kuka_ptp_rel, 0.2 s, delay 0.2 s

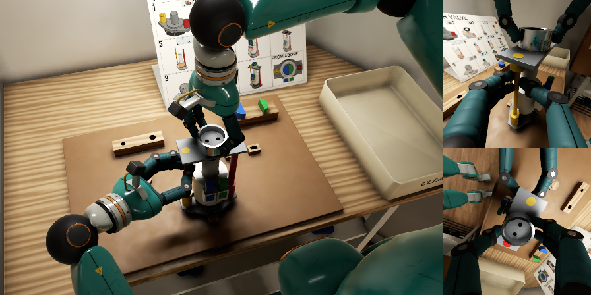R joints 102 55 -76 105 -78 89 -108, 433 -109 246, -1 0 -100, 100 0 -1, 46, tips 0 -32 146, 12 31 147, -12 32 147. L joints 35 -3 2 94 -108 86 -150, 457 -64 177, 4 -98 -21, -100 -4 0, 2, tips 0 10 145, 12 -9 147, -12 -10 147. Torso joints 478. Base. Camera 145 207 770, 39 -47 -79, -72 -69 6

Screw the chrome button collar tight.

R: PTP_REL {A1 0.77, A2 -0.14, A3 -1.04, A4 -0.37, A5 0.58, A6 -0.28, A7 21.16}
R: GRIP(28.7)
R: SET_thumb({thumb_x 0.0, thumb_y 1.9, thumb_z -0.8})
R: SET_index({index_x 0.0, index_y -1.5, index_z -0.5})
R: SET_middle({middle_x 0.0, middle_y -1.5, middle_z -0.5})
L: GRIP(0.0)
